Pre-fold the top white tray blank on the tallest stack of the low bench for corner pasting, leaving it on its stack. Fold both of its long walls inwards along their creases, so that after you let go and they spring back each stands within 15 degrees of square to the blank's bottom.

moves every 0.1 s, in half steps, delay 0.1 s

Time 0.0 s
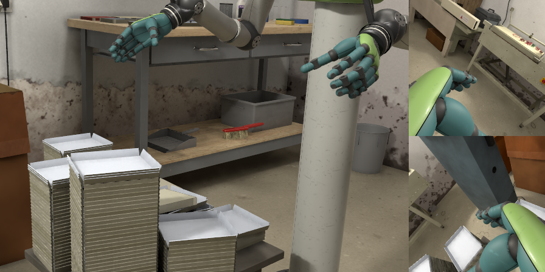C515 R456535585485549414408525530096t515488623i521606624m504606625r487607622l472604602e533532685 L551530481414546479477502597096t515512623i521394624m504394625r487393622l472396602e656520566

hold
Lt507496501i500497499m500499500
Lt537474501i501491496m500491499r500496499
Lt558443487i503475486m500478495r499487495l497496497
Lt552417467i505469479m500461482r497472485l494491493
Lt512410453i505469475m500464479r495469480l490484486
Lt487436463i503483483m500480487l491484485
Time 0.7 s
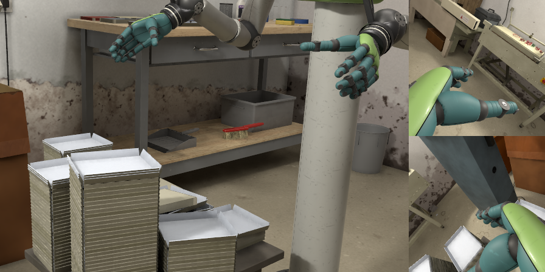C515 R456535585485549414408524530096t515488623i521606624m504606625r487607622l472604602e533532685 L551530481414546479477502597075t573462613i524373613m504371620r486380616l470394601e656520566

Li501497496m501493494r498491492l494492492
Li499504504m500501501l497497497
Lt495506506i493525519m500526515r500510508l499501500
Lt491521512i491557526m499572515r502552520l502523512
Lt482535511i493577518m501598481r506591498l510563506
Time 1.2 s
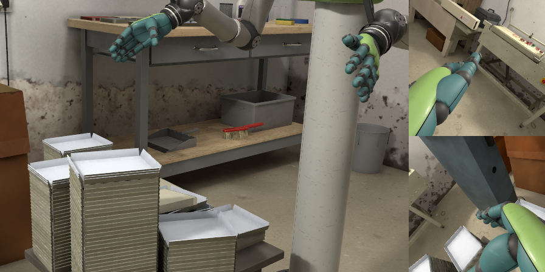C515 R456535585485549414408525530096t515488623i521606624m504606625r487607622l472604602e533532685 L551530481414546479477502597027t561399576i526364605m504351607r483358601l461382592e656520566

Lt470544501i497561506m502577454r507587459l515576477
Lt472536494m502536455r505551450l512553456
Lt479525493
Lt489511496i500504499m501501494l503501484
Lt497502497i500504499r500500494l501500495
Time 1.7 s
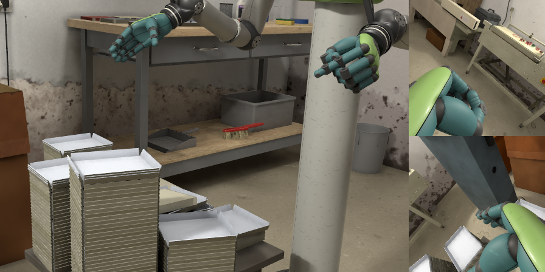C515 R456535585485549414408525530096t515488623i521606624m504606625r487607622l472604602e533532685 L551530481414546479477502597000t526452584i517446626m506456576r490460572l477462564e656520566

L487504501499502497500t498502498i500505498
L464512502496508494500t499501499
L437524503492514488500
L415534504490518483500
L404538506492520479500e444522428
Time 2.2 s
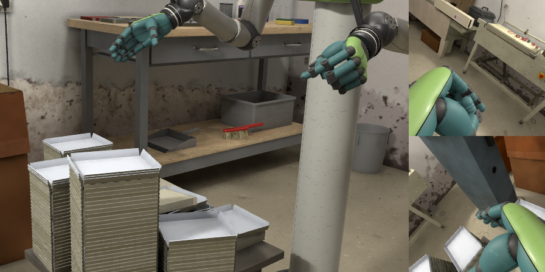C515 R456535585485549414408524530096t515488623i521606624m504606625r487607622l472604602e533532685 L543533482415550482483506598000t521456580i517452624m506456575r490460566l478462560e651523561

L399540506490522478500e440518422
L400542504490522478500e434514427
L402542505489522480500e430512435
L404544506489522480500
L401546507490522478500
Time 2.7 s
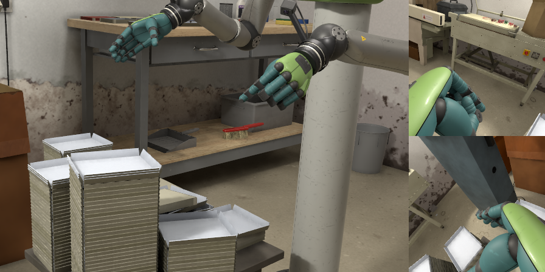C515 R456535585485549414408524530096t515488623i521606624m504606625r487607622l472604602e533532685 L516544483424564492505517598000t521456580i517452624m506456575r490460566l478462559e634528542

L404548506490522478500
L402552505489522480500
L408552506489522480500e415492459
L409554508489522480500e412488462
L414556506491520481500
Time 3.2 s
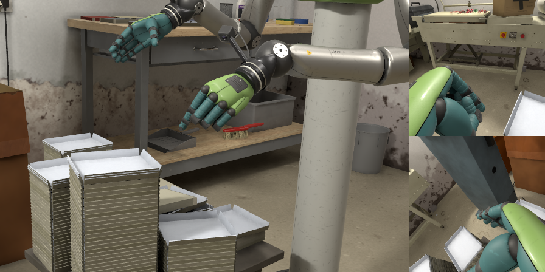C515 R456535585485549414408524530096t515488623i521606624m504606625r487607622l472604602e533532685 L490559485438578500529523593000t521456580i517452624m506456575r490460566l478462559e611529529

L421556507491520481500
L437546505491516485500
L456536505496512489500
L473522506498508495500
L490508502499502497500
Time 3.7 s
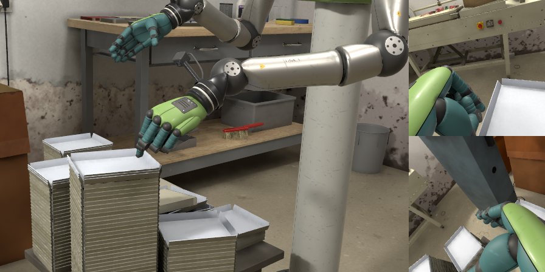C515 R456535585485549414408524530096t515488623i521606624m504606625r487607622l472604602e533532685 L472572485451587502547524585000t521456580i517452624m506456575r490460566l478462559e590525524

L500502500
hold
hold
L500500491
L501500478
